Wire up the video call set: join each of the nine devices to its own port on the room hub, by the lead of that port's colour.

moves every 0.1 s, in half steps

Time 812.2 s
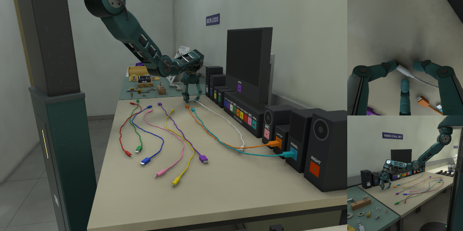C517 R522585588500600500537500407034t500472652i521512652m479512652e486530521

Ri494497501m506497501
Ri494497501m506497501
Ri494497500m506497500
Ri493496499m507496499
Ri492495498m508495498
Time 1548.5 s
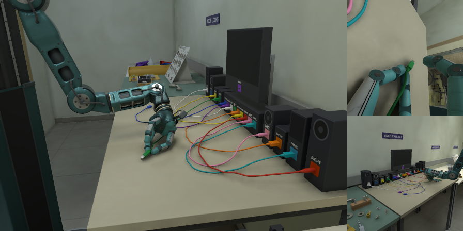C517 R481584432468545417411455509026t500491653i540523652m492505654e421549461

Rm501499498
Rm499500498
hold
Rm498501499
R496504502m497501501
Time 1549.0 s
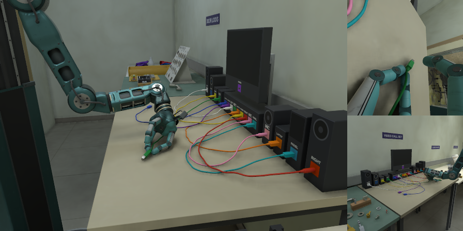C517 R481585432468545417411455510025t500492653i540523652m493504651e421549461

R491504505m497502502
R486504507m497502503
R483504506m499501502
R483504506m499501502
R484504508m498501502
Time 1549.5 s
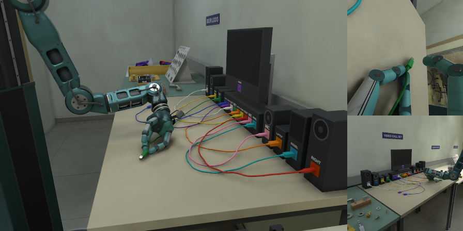C517 R478585433468545417411455510025t500491653i540523652m493504653e418550461

R489504505
hold
Rm497502501
Rm496502500
hold
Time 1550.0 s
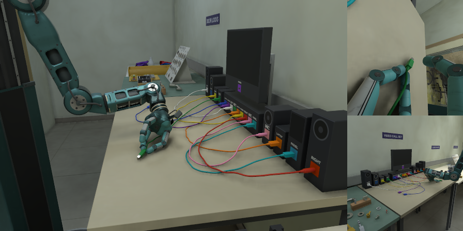C517 R477585434468545417411455510025t500491653i540523652m493504653e417550461

hold
R498504501m499501501
Rm499501502
Rm498501502
Rt500499499i492495500m499501501
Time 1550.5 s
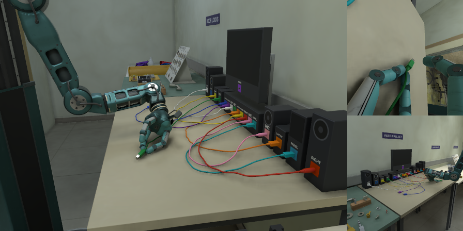C517 R476585434468545417411455510025t500491653i540523652m493504653e417550461

Ri495497502
Rt500498499i495497502m499501500
Ri495497502
Rt500498500i494497502m498501500
Ri494497502m497502500
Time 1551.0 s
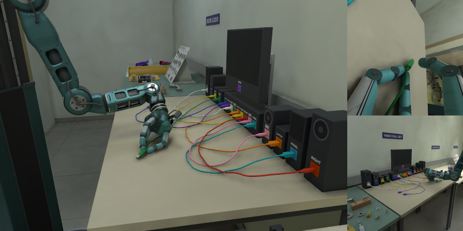C517 R476585434468545417411455510020t500490652i532518655m494504652e417550461

Rt500498501i494497502m496502501
Rt500499502i493496501m495503502
Ri492495500m495503503
hold
hold
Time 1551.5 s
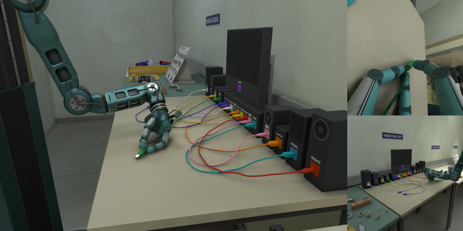C517 R476584434468545417411455510014t500490653i523513657m492504652e417550461

hold
R497502499498496496500
R497502499496492493500
R497500499495490491500t500501499i490494497m501499500
R497500499496490493500t500501499m503499499
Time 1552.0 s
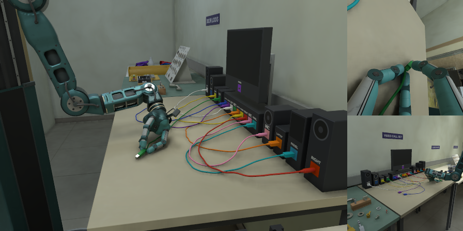C517 R476584434473545415409459507011t500489653i519511656m492505653e414551461

Ri490494497m504498499
R500502500499498498500i493496498m502499499
Ri493496498m500500499
Ri490494496
Ri489494495m499501500
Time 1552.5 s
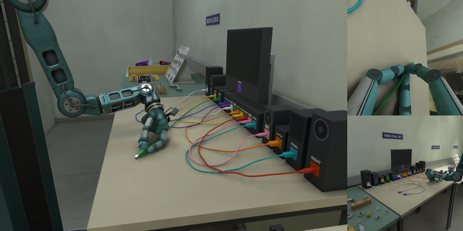C517 R476584434477545414408460504003t500488653i509505654m493504652e412552460

R503498501500496500500i488493493
R509492500500492500500m499501501
R517492498502482499500
R526494498502472499500i492495495m501500500
R530496496500466500500i495497496m502499499
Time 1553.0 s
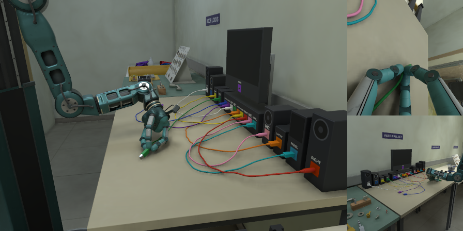C517 R480582434487545412408461493002t500488654i505503652m491505653e410552459

R532500497500464500500i497498497m503498499
R531506495500466500500i499500498m504498499
R528512497500470500500i501501499m505497498
R519516497500480500500i503502501
R511516499500488500500
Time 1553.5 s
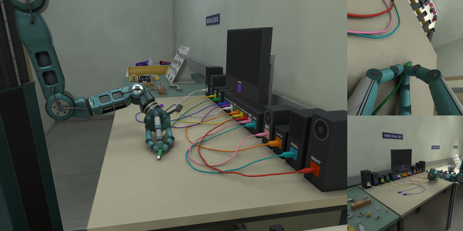C517 R487583433510545411413460470001t500488654i506503651m493504653e404553456

R506510499500494500500i501501502m504498497
hold
R500504500i499499501m503498497
Rm502499497
Rt500492499i506503500
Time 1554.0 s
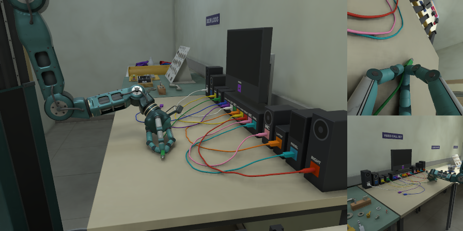C517 R489584433514545412415460467002t500488653i507504653m493504652e403553456

Rm502499499
Rt500492500
Rt500489500i506503499m499501502
Rt500489501i506503500
Rt500487501i506503499
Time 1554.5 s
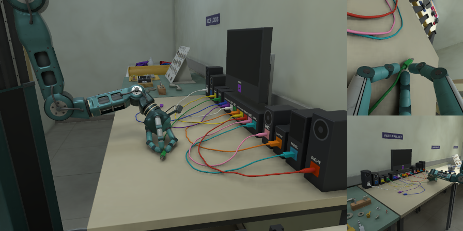C517 R489584433514545412414460467013t500479650i515509652m494504652e403553456

Rt500488503i508504501
Rt500491504i508505501
Rt500496505i509505501
Rt500502504i509505501
Rt500504503i509505500
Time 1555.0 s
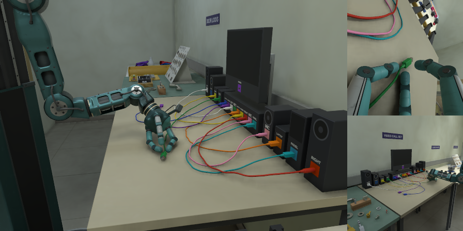C517 R489584433514545412414461466023t500479653i527516653m493504652e403553456

Ri509505500
Rt500499501i508504500
Rt500495500
Rt500492498
hold
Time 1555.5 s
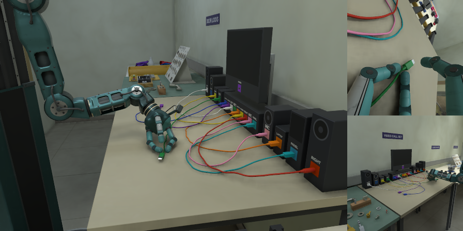C517 R489584433514545412414461467029t500481652i537521653m493504652e403553456

Rt500492498
Rt500491500
Rt500492503m494503500
Rt500496505
Rt500505503m494503500
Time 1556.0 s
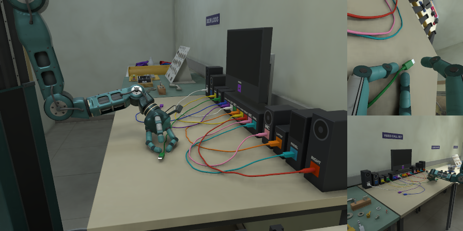C517 R489584433514545412414461467034t500477650i537521653m491505652e403553456

Rt500506503m494503500
Rt500507502m494503499
Rt500502501m493504500
Rt500497500m490506503
Rt500495499m487507505
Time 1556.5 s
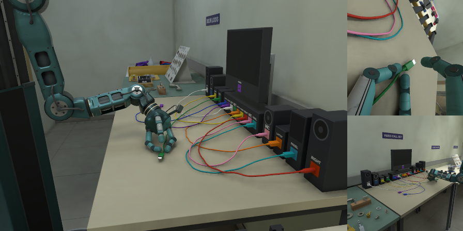C517 R489584433514545412415460466031t500483653i537521653m490506648e404553456

Rt500496499
Rm487507505
Rt500499500m487507505
hold
hold
R497500499502502499500m493504503
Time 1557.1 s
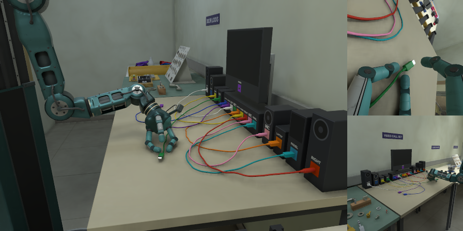C517 R489583433514545412415460466036t500479653i537521653m487507650e404553456

R497492499504502500500
R498490496513504498500
R500494496520506499500m499501501
R502496495527508500500i501501500m502499500
R502496495531508500500m503498500
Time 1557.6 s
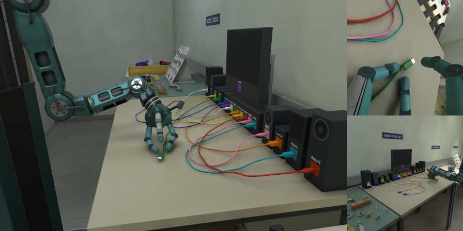C517 R489582432510557418413465465040t500479653i537521653m482511653e405553456

R501496493536508500500
R501498493536508500500
R503498492536510500500
R501498493536510500500
R501498493536510500500
